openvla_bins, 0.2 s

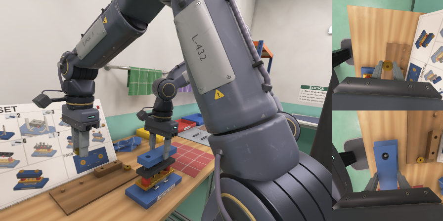R -25 147 599, -9 98 20, -79 -19 58, 50. L -237 109 474, -9 97 20, -79 -20 58, 27. Base. Camera 406, 9 -97 -20

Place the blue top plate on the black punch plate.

128 131 128 128 128 128 92 128 128 128 128 128 128 0 128 128 128
